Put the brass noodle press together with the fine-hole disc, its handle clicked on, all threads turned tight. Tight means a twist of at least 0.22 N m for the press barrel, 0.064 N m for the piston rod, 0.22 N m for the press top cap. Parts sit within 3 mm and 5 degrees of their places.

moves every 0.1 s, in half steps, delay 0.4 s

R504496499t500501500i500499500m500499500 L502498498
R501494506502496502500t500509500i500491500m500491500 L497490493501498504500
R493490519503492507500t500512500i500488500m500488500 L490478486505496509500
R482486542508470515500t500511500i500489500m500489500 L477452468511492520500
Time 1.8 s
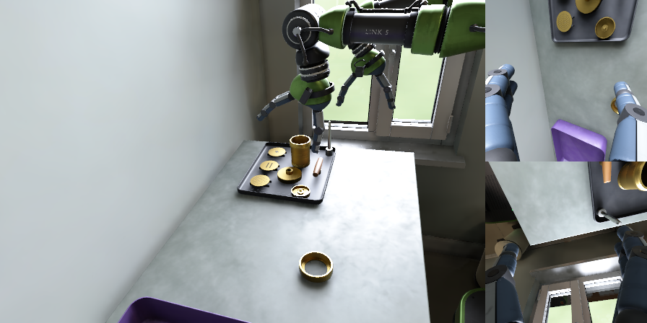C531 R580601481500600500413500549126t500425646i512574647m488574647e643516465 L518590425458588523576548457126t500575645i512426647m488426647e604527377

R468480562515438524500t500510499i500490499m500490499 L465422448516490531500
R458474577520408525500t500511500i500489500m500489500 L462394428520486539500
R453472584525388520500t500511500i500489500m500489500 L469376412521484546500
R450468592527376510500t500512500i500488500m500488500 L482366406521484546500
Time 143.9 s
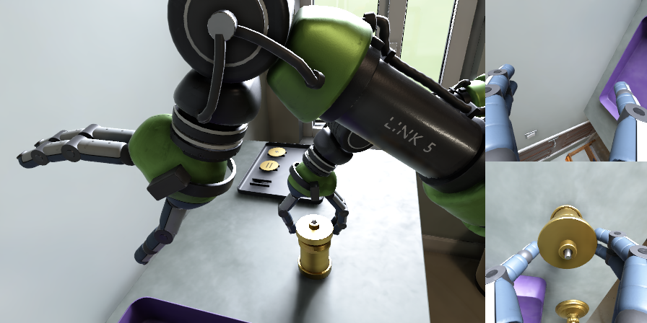C531 R523623377501600500600499496068t500458645i512543646m488543646e625557390 L458552316412546514545589492126t500575645i512426647m488426647e574553297

R504502501
R504508503
R504512503
R504512501
R504512501
R504512501
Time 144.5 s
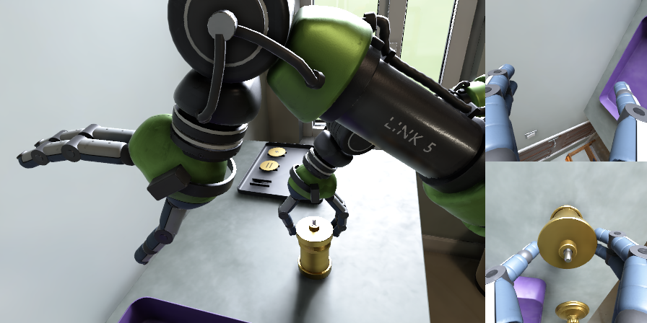C531 R523624377501600500600499496068t500458645i512543646m488543646e625557390 L458551316412546514545589492126t500575645i512426647m488426647e574553297

hold
R502504500
R502498500
hold
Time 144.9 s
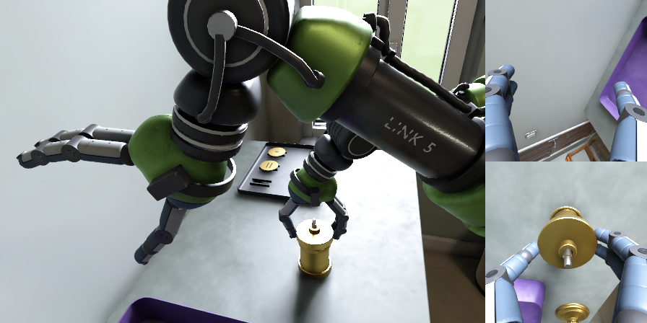C531 R523626377501600500600499496068t500458645i512543646m488543646e625557390 L458552316412546514545589492126t500575645i512426647m488426647e574553297

hold
hold
hold
hold
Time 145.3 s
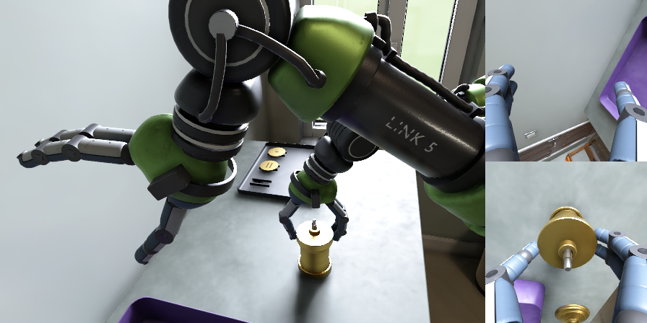C531 R523627377501600500600499496068t500458645i512543646m488543646e625557390 L458551316412546514545589492126t500575645i512426647m488426647e574553297

R502502502500524500500
R504504503500550500500
R504506503500586500500
R506506503500614498500
R506506503500636500500
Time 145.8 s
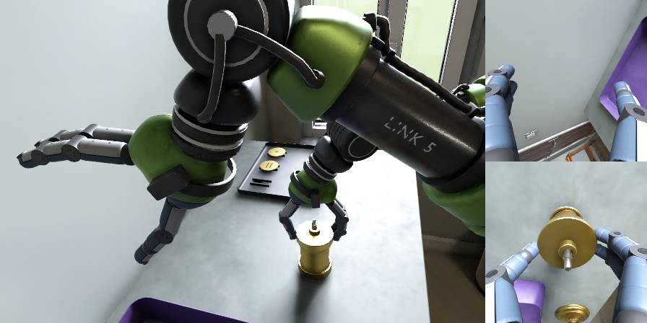C531 R523627377501600500600499496068t500458645i512543646m488543646e625557390 L458551316412546514545589492126t500575645i512426647m488426647e574553297

R506506503500648500500
R506504503502652500500
R506504501502654498500
R506504501502654498500
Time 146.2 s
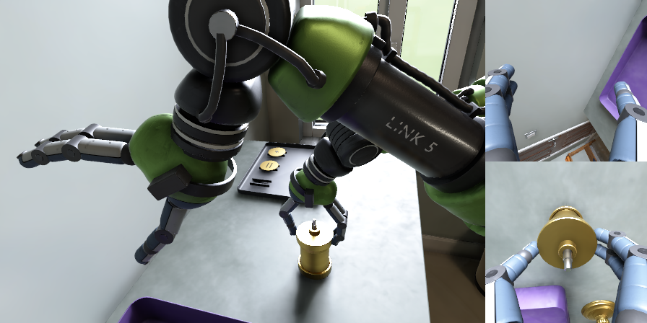C531 R524627377502600499592498460068t500458645i512543646m488543646e622556388 L458551316412546514545589492126t500575645i512426647m488426647e574553297

R506504501500654498500
R506504499500654498500
R506504499500654498500
R506504499501652496500
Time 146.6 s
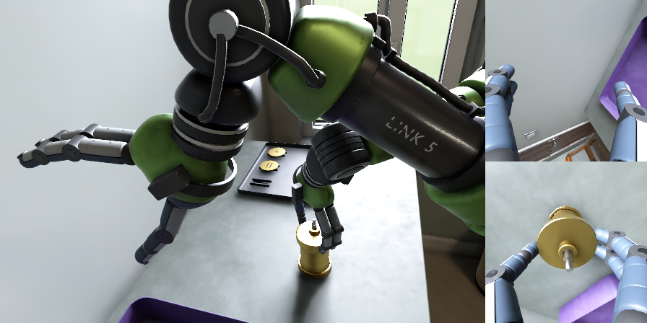C531 R524627378500600497534498406068t500458645i512543646m488543646e612552384 L458551316412546514545589492126t500575645i512426647m488426647e574553297

R506504499499652496500
R506504499498652498500
R504504499498654498500
R504504499498654498500
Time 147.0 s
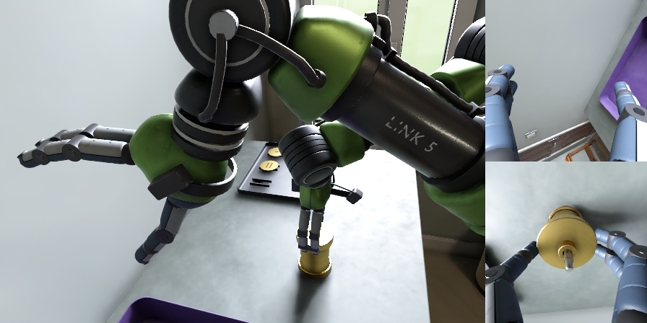C531 R524627377498600498452498412068t500457645i512543646m488543646e597543381 L458551316412546514545589492126t500575645i512426647m488426647e574553297

R504504499498654498500
R502504498498654500500
R502504498498654500500
R502504498498654500500
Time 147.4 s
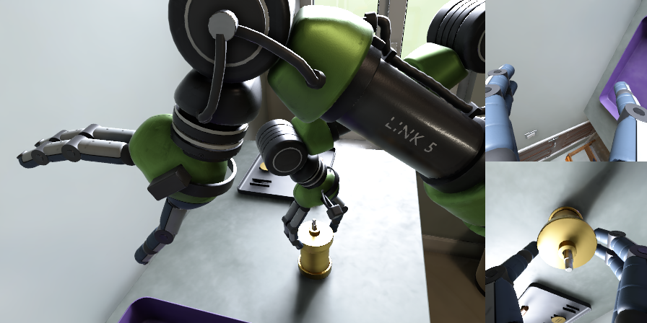C531 R524627377498600500403498476068t500457645i512543646m488543646e587536384 L458551316412546514545589492126t500575645i512426647m488426647e574553297

R502504500498654500500
R500504500498654502500
R500504500498654502500
R502504500498654502500
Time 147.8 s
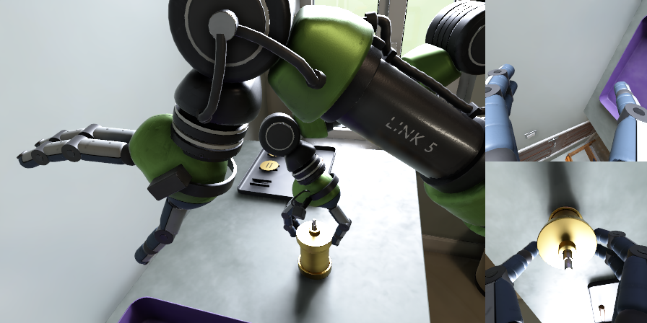C531 R524627377499600502418498557068t500458645i512543646m488543646e591540390 L458551316412546514545589492126t500575645i512426647m488426647e574553297

R502504502498654502500
R502504502500654502500
R502504502500652502500
R502504502500642502500
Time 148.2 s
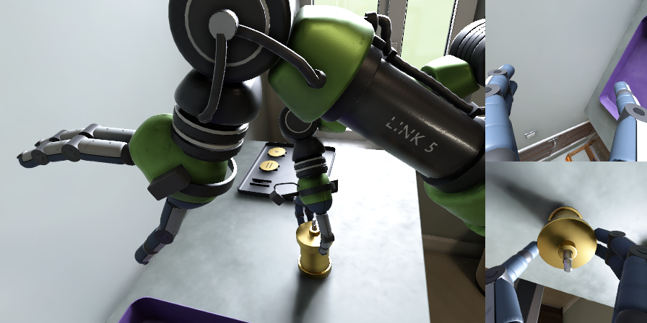C531 R524627377501600503487497599068t500458645i512543646m488543646e605549393 L458551315412546514545589492126t500575645i512426647m488426647e574553297

R502504502499626504500
R502504502499590504500
hold
hold
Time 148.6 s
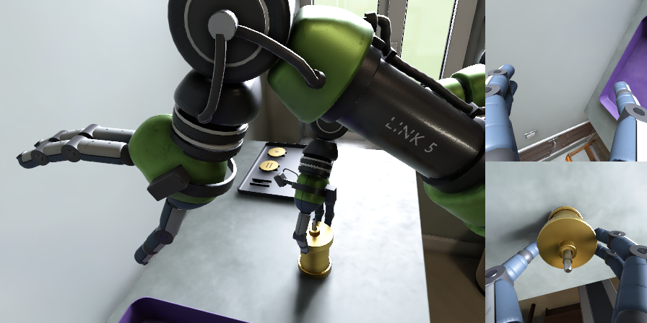C531 R523627377503600502566497575068t500457645i512543646m488543646e619555393 L458551315412546514545589492126t500575645i512426647m488426647e574553297

hold
hold
hold
R502500500t500520497i500483498m500483498
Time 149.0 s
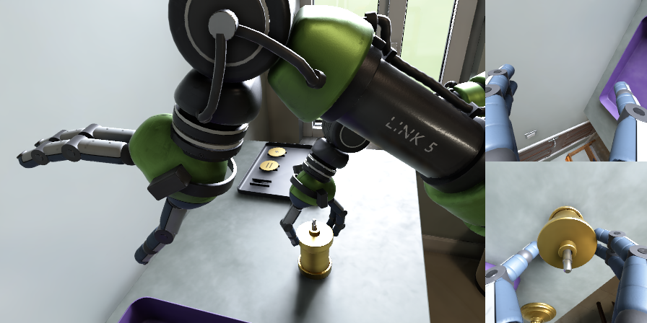C531 R523627377502600500596499529068t500458645i512543646m488543646e624557391 L458551316412546514545589492126t500575645i512426647m488426647e574553297

R502498500t500502500i500498500m500498500
R502496500t500499500i500501500m500501500
R502496500500498500500t500498500i500502500m500502500
R502498500500478500500t500497500i500503500m500503500
R504498501502452500500t500493500i500506500m500506500
R504500501502416500500t500492500i500506500m500507500
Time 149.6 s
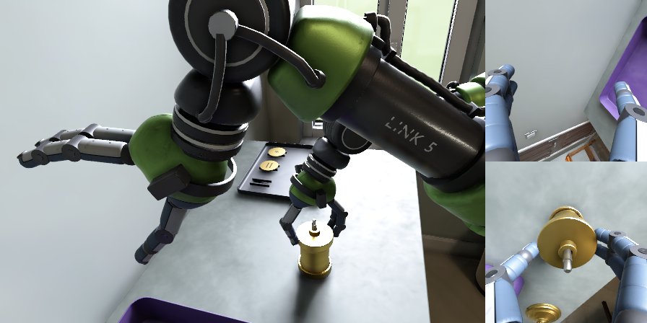C531 R523627377502600500597499526070t500457645i512544646m488544646e625557391 L458551316412546514545589492126t500575645i512426647m488426647e574553297

R502500500502390500500t500495500i500503500m500504500
R500498500502368498500m500501500
R500498500502356500500
R500496500500350500500
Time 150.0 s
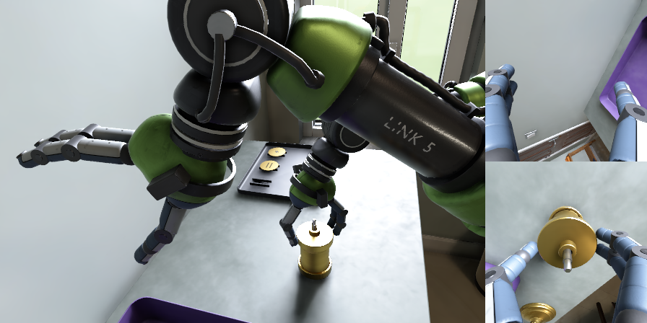C531 R524627377502600500594498535077t500453645i512547646m488547646e624557391 L458551316412546514545589492126t500575645i512426647m488426647e574553297

R500498498498348500500
R500496498498348498500
R502496498498346498500
R502496498498346498500
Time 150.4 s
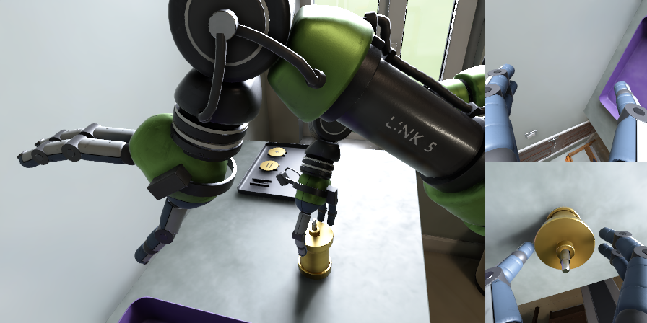C531 R524627378502600504553495585086t500448645i512551646m488551646e617554393 L458551316412546514545589492126t500575645i512426647m488426647e574553297

R504496499498348498500
R504496501498348498500
R506496501498348498500
R504496501498348498500
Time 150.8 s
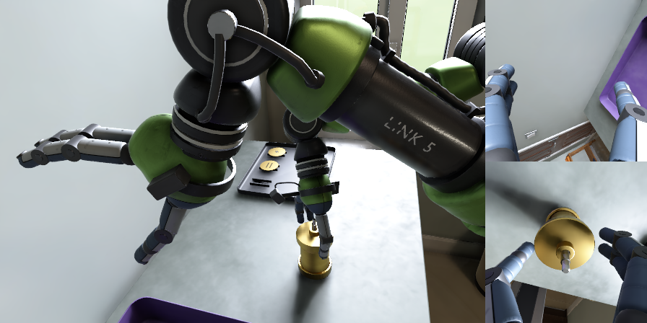C531 R524627378498600505472495596086t500448645i512551646m488551646e603548393 L458551316412546514545589492126t500575645i512426647m488426647e574553297

R506496499500348498500
R504496499500348500500
R506498499500348500500
R504498501500346500500
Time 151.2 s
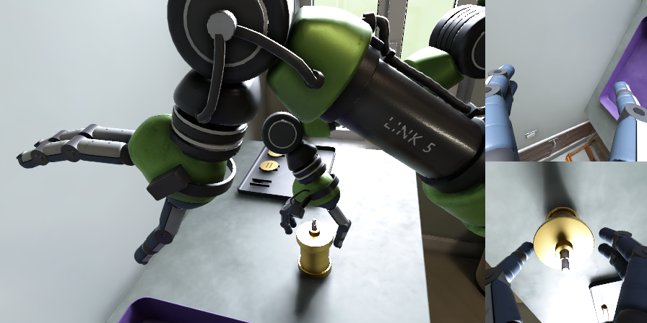C531 R523627378496600502410495542086t500448645i512551646m488551646e591540390 L458552316412546514545589492126t500575645i512426647m488426647e574553297

R504498503502346500500
R504498503502346500500
R506498503504348501500
R504498503504348501500
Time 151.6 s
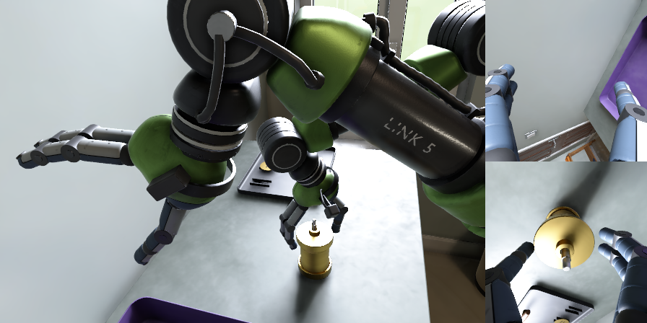C531 R523627377495600497408495461086t500448645i512551646m488551647e589538384 L458552315412546514545589492126t500575645i512426647m488426647e574553297

R504498503502348500500
R504498503502348500500
R504498503502348502500
R504498503502348502500
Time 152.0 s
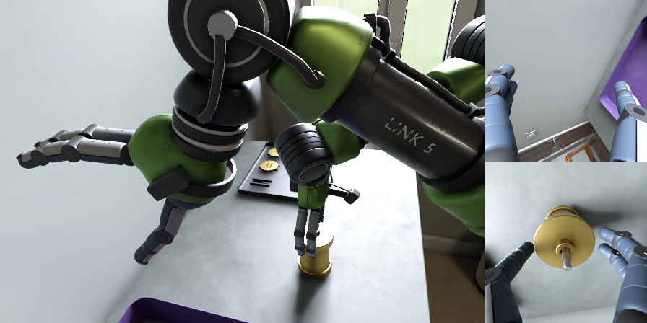C531 R523627377498600495469494405086t500448645i512551646m488551647e600545382 L458552315412546514545589492126t500575645i512426647m488426647e574553297

R504498503502348502500
R502496502499356504500
R499496504499370504500
R497496504499408506500
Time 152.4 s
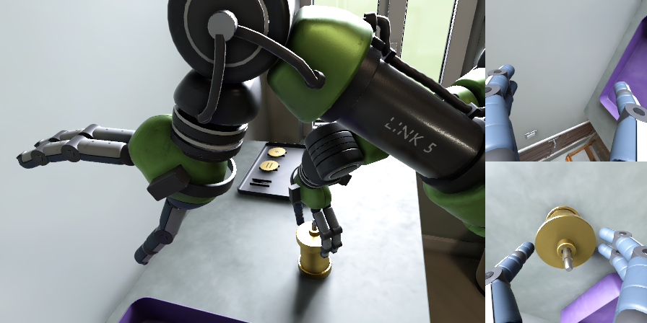C531 R523627377503600495550494414086t500448645i512551646m488551647e613552385 L458551316412546514545589492126t500575645i512426647m488426647e574553297

R497496504501446504500
hold
hold
hold
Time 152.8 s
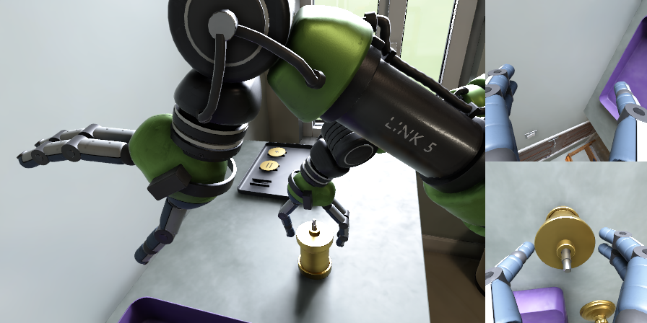C531 R524627377506600498597494476086t500448645i512551646m488551647e622556389 L458551316412546514545589492126t500575645i512426647m488426647e574553297

hold
hold
hold
R502500500
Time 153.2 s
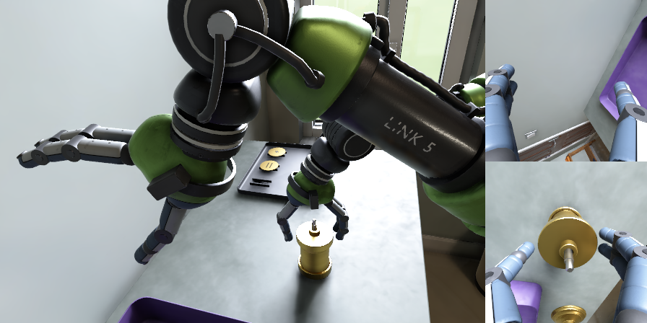C531 R523627377504600500600496499086t500448645i512551646m488551647e623556390 L458551316412546514545589492126t500575645i512426647m488426647e574553297

R504500501
R504500501
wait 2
Rt500504500i500497500m500497500
R504500499498500500500t500506500i500495500m500495500
Rt500506500i500495500m500495500
Rt500506500i500495500m500495500
Rt500506500i500495500m500495500
R502498500500504502500t500501500i500495500m500495500
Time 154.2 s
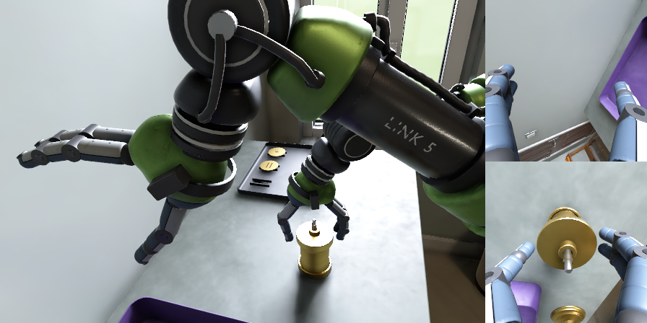C531 R524627377504600500600496499085t500449645i512550646m488551646e623556390 L458551316412546514545589492126t500575645i512426647m488426647e574553297

R504498501500524500500i500499500m500495500
R504498501500550500500t500507500i500495500
R504498501500586498500t500522498i500485499m500486499
R502500500500614498500t500535492i500475496m500477496
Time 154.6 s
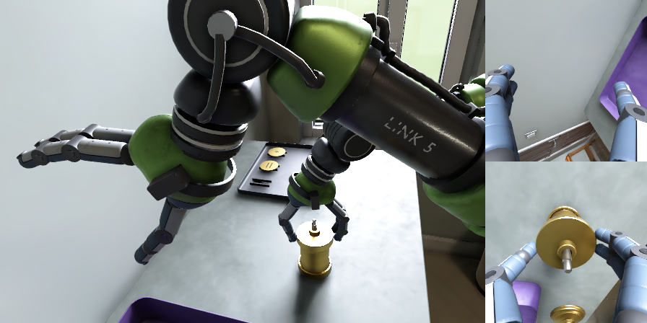C531 R524627377504600499600496499073t500455645i512545646m488545646e624556390 L458552316412546514545589492126t500575645i512426647m488426647e574553297

R502502500500636498500t500539490i500473495m500473495
R502506502500646498500t500539489i500472494m500472494
R504506501500652498500
R504506501500654498500t500537490i500471494
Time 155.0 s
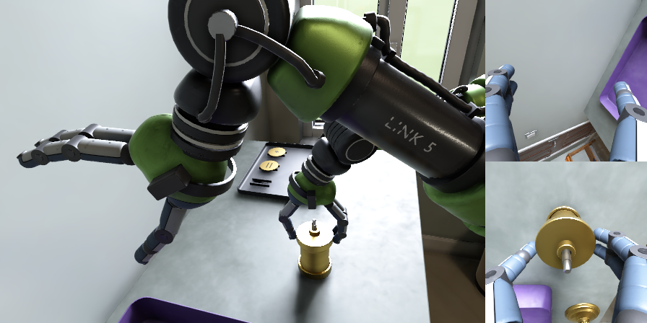C531 R524627377505600498597495478070t500455645i512542647m488542647e623556389 L458551316412546514545589492126t500575645i512426647m488426647e574553297

R504504501500654498500m500471494
R504504499500654498500
R504504499500654498500
R502504498498652498500
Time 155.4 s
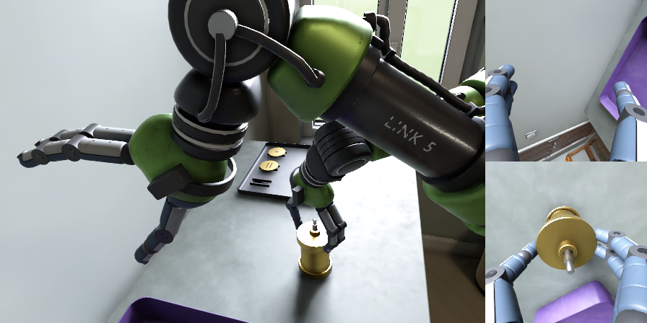C531 R524628377503600494555493417068t500457644i512543646m488542646e614553385 L458551316412546514545589492126t500575645i512426647m488426647e574553297

R502504498498652498500
R502504498498652498500
R502504498498654498500
R502504498496654497500
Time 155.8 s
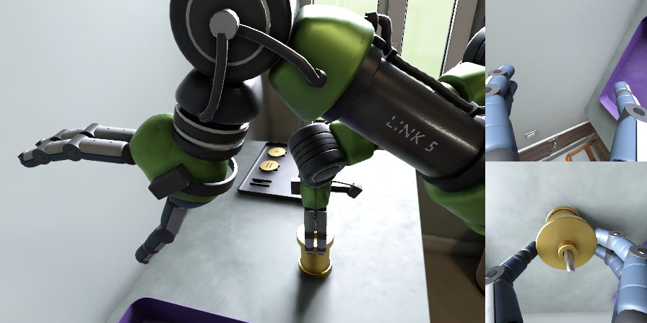C531 R524628377497600494473493404068t500457644i512542646m488542646e602546383 L458551316412546514545589492126t500575645i512426647m488426647e574553297

R502504498496654499500
R500504498496654499500
R500504498496654499500
R500504500496654499500
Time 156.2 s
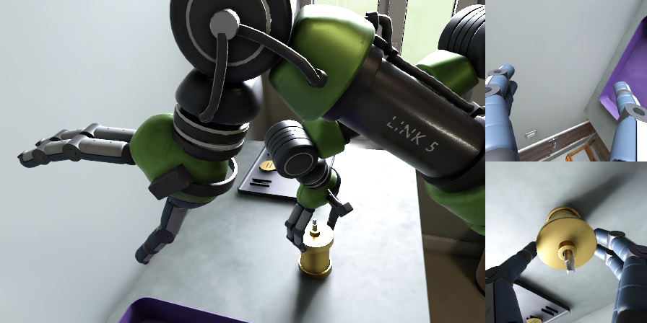C531 R524628377494600498411494455068t500457644i512542646m488542646e591540384 L458551316412546514545589492126t500575645i512426647m488426647e574553297

R500504500498654502500
R500504500498654502500
R500504500498656502500
R500504500498656502500
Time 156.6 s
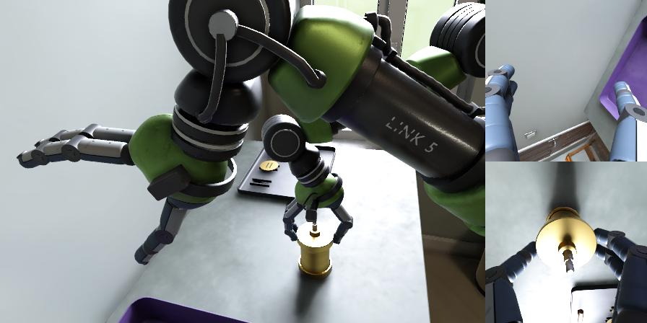C531 R524628377494600503407494537068t500457644i512542646m488542646e591540389 L458551315412546514545589492126t500575645i512426647m488426647e574553297

R500504502498654502500
R500504502498654502500
R500504502500654502500
R502504502500654502500
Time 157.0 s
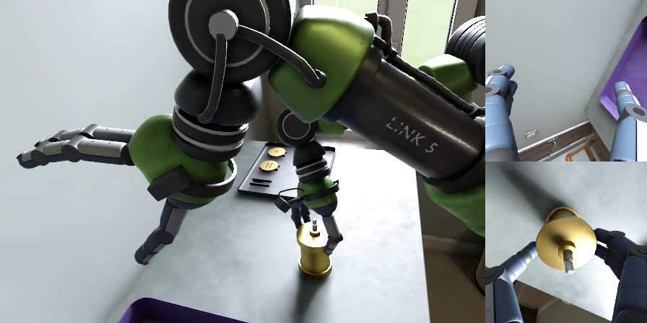C531 R524628377499600506466493594068t500457644i512542646m488542646e602547392 L458551315412546514545589492126t500575645i512426647m488426647e574553297

R502504502499644504500
R502504502499628504500
R500502502501590504500
hold
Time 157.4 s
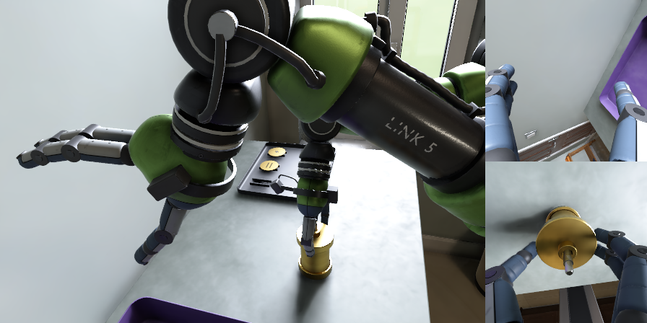C531 R524628377505600505548493587068t500457644i512542646m488542646e615553392 L458551315412546514545589492126t500575645i512426647m488426647e574553297

hold
hold
R502502502500502500500
hold
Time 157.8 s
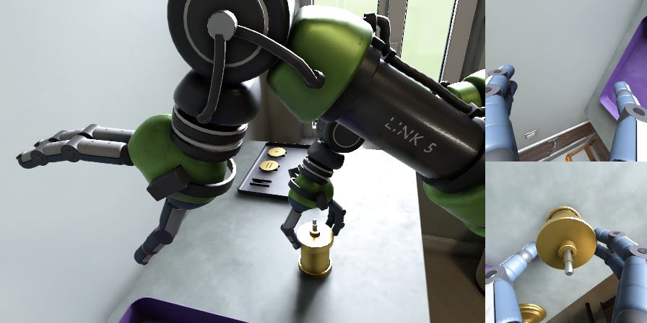C531 R524628377506600501594494534068t500457644i512542646m488542646e622556391 L458551316412546514545589492126t500575645i512426647m488426647e574553297

hold
R502500502t500521497i500483498m500483498
R502498502t500502500i500498500m500498500
R502496500t500499500i500501500m500501500
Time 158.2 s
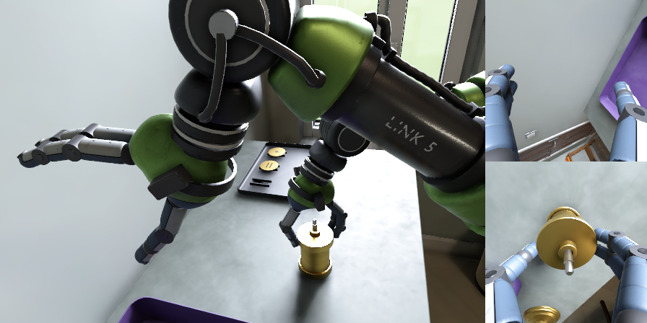C531 R524628377506600501597494525068t500457644i512543646m488542646e622556391 L458551316412546514545589492126t500575645i512426647m488426647e574553297

R502496500500496500500t500497500i500502500m500502500
R502496500500476500500t500497500i500503500m500503500
R502498500500450502500t500493500i500506500m500506500
R504498501498416502500i500506500m500507500
R504498501498386502500t500495501i500504500m500504500
R502498500498366502500t500498501
R500496498495354503500t500500501
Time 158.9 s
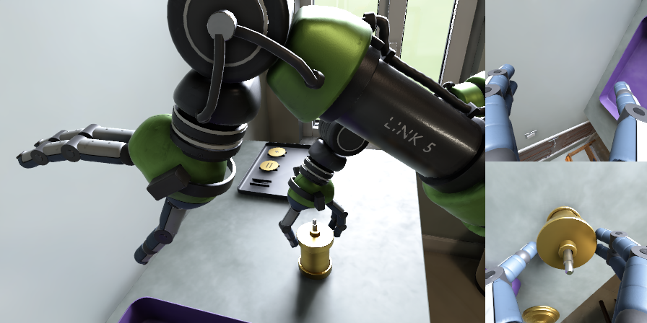C531 R524628377506600501596494528074t500454644i512546646m488545646e622556391 L458551316412546514545589492126t500575645i512426647m488426647e574553297

R500498498495350503500
R500496498495348503500
R500496498495348503500
R502496498498348502500
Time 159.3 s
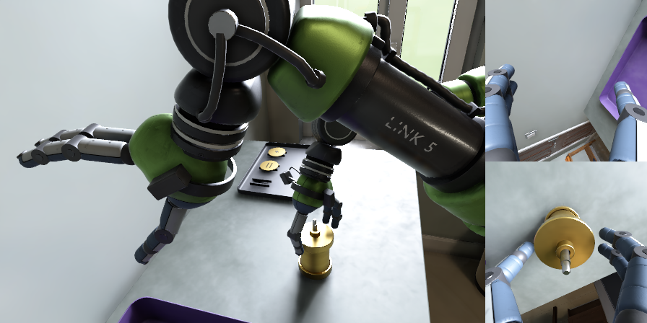C531 R524628377505600504568494573086t500448645i512551646m488551646e619555392 L458551316412546514545589492126t500575645i512426647m488426647e574553297

R504496499498348500500
R504496499498348498500
R504496501498348498500
R504496501500348498500
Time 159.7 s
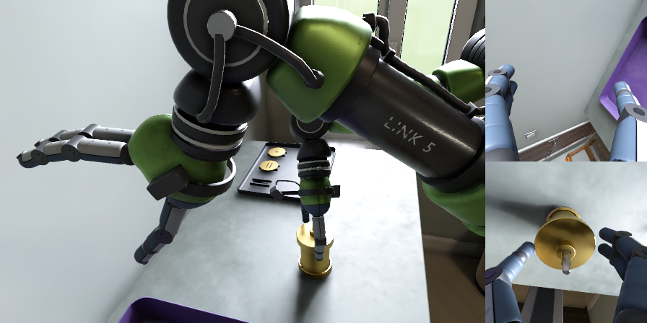C531 R524628377499600505491495600085t500448646i512551646m488551646e607550393 L458551316412546514545589492126t500575645i512426647m488426647e574553297

R504496501500350500500
R506496499500350500500
R506496501500350498500
R506498501502348498500
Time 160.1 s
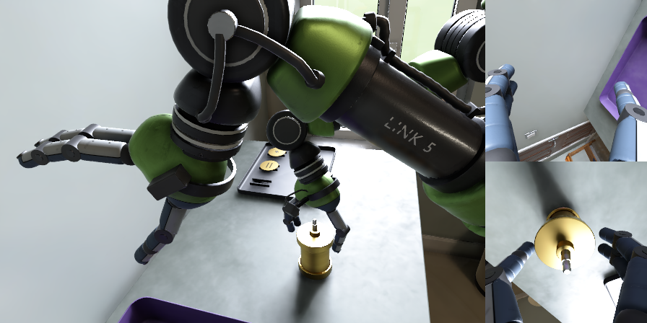C531 R524628377496600502420495560085t500448646i512551646m488551646e594542391 L458551316412546514545589492126t500575645i512426647m488426647e574553297

R504498501502348500500
R504498503502348500500
R504496503502348500500
R504496503502348500500
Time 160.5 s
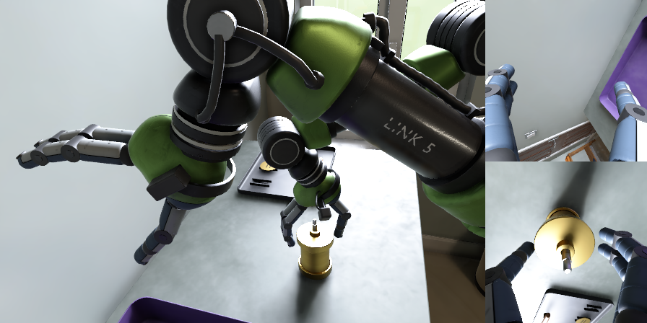C531 R524628377495600498402495481085t500448646i512551646m488551646e589538386 L458552316412546514545589492126t500575645i512426647m488426647e574553297

R504498503502348500500
R504498503502348500500
R504498503502348502500
R504498503502348502500
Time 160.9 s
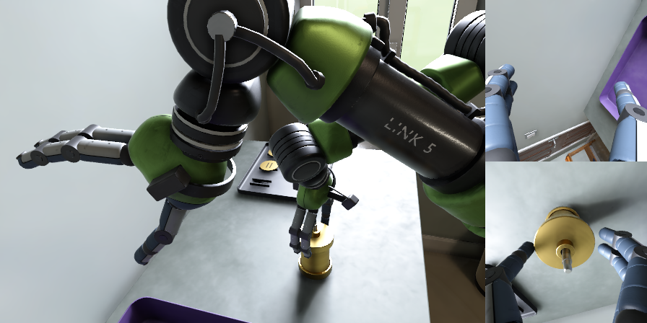C531 R524628377497600495449494414085t500448646i512551646m488551646e597543382 L458552315412546514545589492126t500575645i512426647m488426647e574553297

R504498503501350504500
R502498502501350504500
R502498502501360504500
R500498502501374504500
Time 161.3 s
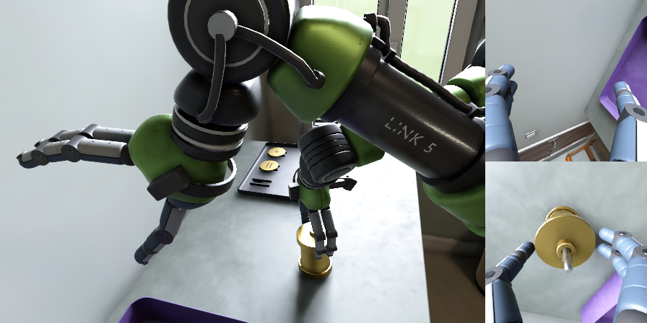C531 R524628377502600494530494405085t500448646i512551646m488551646e610551384 L458551316412546514545589492126t500575645i512426647m488426647e574553297

R499496504501412504500
R498496502499450504500
R500498502
hold
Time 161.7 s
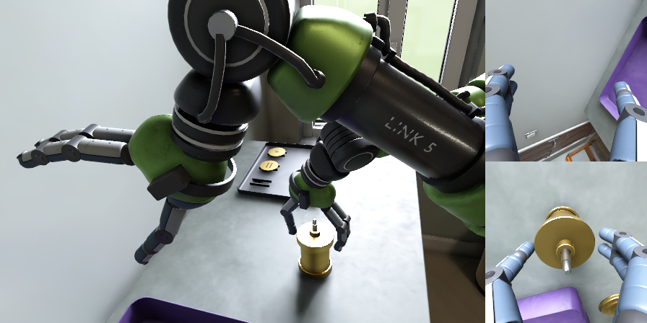C531 R524628377505600497590494457085t500448646i512551646m488551646e621555388 L458551316412546514545589492126t500575645i512426647m488426647e574553297

hold
hold
hold
R504500501t500505500i500494500m500495500
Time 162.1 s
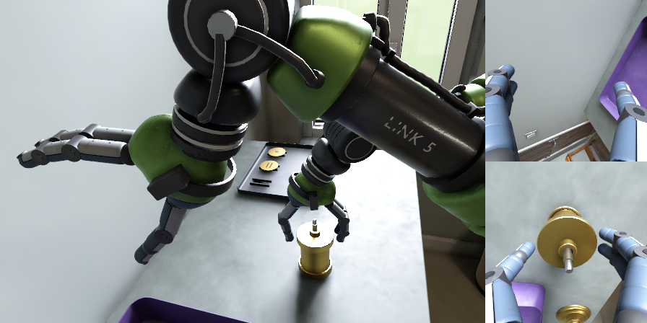C531 R524627377504600499600496495085t500448646i512551646m488551646e623556390 L458551316412546514545589492126t500575645i512426647m488426647e574553297

R506500501502500500500
Rm500495500
Rt500505500i500494500m500495500
Rt500505500i500495500m500495500
R502498500500504500500t500501500i500495500m500495500
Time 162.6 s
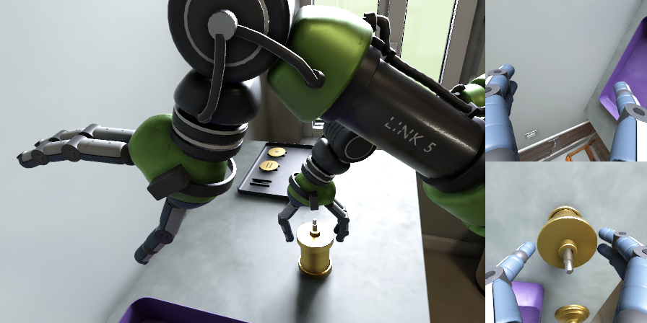C531 R524628377504600499600496495081t500450646i512548646m488549646e623556390 L458551316412546514545589492126t500575645i512426647m488426647e574553297

R502498500500524500500t500499500i500500501m500499500
R502498500500550500500t500513499i500490500m500490500
R504500501500584500500t500528495i500480498m500480498
R504500501500614498500t500538490i500471494m500472495
R504502501498634498500
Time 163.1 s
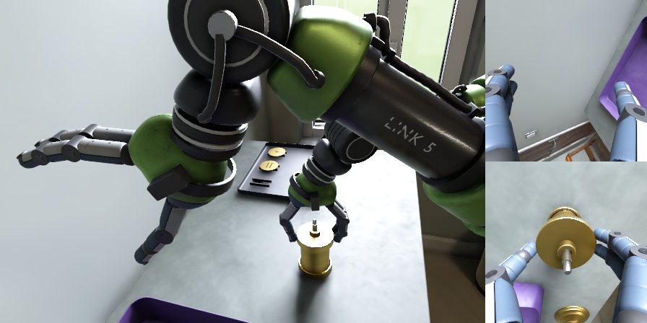C531 R524628377504600500600496495072t500454646i512543646m488544646e624556390 L458551316412546514545589492126t500575645i512426647m488426647e574553297

R502506500498646498500t500538490i500471494m500472494
R502506502500650500500t500537490m500471494
R504504501500652500500
R504504501500652500500
